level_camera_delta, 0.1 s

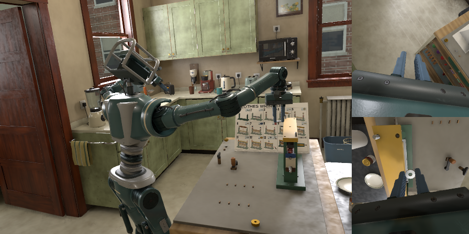R 436 353 1244, 0 100 1, -99 0 17, 21. L -100 269 2017, 59 76 27, 41 0 -91, 20. Base. Camera 655, -2 23 97, 100 10 0

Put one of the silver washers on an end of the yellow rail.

R523501451499513500497 L500500500 B500500500
